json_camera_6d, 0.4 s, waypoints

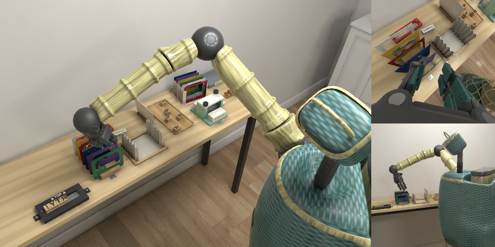R -301 72 1369, 8 35 93, 96 23 -17, 37. Base. Camera 1179, 6 -73 -68
{"arm": {"position": [-0.301, 0.072, 1.369], "rotation": [0.279, -0.906, 0.319, 0.957, 0.234, -0.172], "gripper": 0.037}, "base": [0.000, 0.000, 0.000]}

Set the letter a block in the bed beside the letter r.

{"arm": {"position": [-0.186, -0.004, 1.460], "rotation": [-0.128, -0.946, 0.297, 0.983, -0.082, 0.166], "gripper": 0.037}, "base": [0.000, 0.000, 0.000]}
